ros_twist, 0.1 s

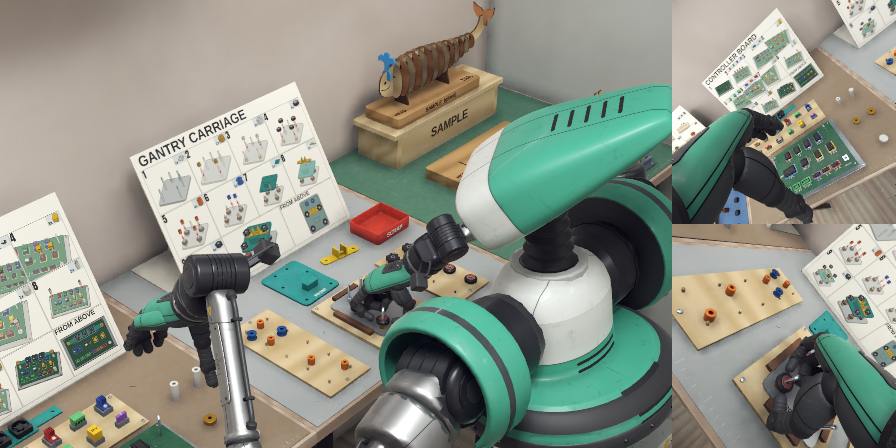R 433 -114 859, 0 -1 -100, 92 39 0, 18, tips 17 24 106, 17 70 108, 6 44 73, -10 42 63, -21 39 58. L 363 380 1116, 0 0 -100, -100 0 0, 96, tips 15 12 123, 21 -106 124, 4 -106 125, -13 -107 122, -28 -104 102. Base. Camera -591 1088 2065, 58 -61 -53, -73 -68 -1

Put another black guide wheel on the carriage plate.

right_twist: {linear: {x: 0.000, y: 0.000, z: 0.000}, angular: {x: 0.00, y: 0.00, z: 0.00}}
right_gripper: {position: 0.018}
right_thumb: {thumb_x: 0.000, thumb_y: 0.000, thumb_z: 0.000}
right_index: {index_x: 0.000, index_y: 0.000, index_z: 0.000}
right_middle: {middle_x: 0.000, middle_y: 0.000, middle_z: 0.000}
right_ring: {ring_x: 0.000, ring_y: 0.000, ring_z: 0.000}
right_little: {little_x: 0.000, little_y: 0.000, little_z: 0.000}
left_twist: {linear: {x: 0.000, y: 0.000, z: 0.000}, angular: {x: 0.00, y: 0.00, z: 0.00}}
left_gripper: {position: 0.096}
left_thumb: {thumb_x: 0.000, thumb_y: 0.000, thumb_z: 0.000}
left_index: {index_x: 0.000, index_y: 0.000, index_z: 0.000}
left_middle: {middle_x: 0.000, middle_y: 0.000, middle_z: 0.000}
left_ring: {ring_x: 0.000, ring_y: 0.000, ring_z: 0.000}
left_little: {little_x: 0.000, little_y: 0.000, little_z: 0.000}
cmd_vel: {linear: {x: 0.000, y: 0.000}, angular: {z: 0.00}}
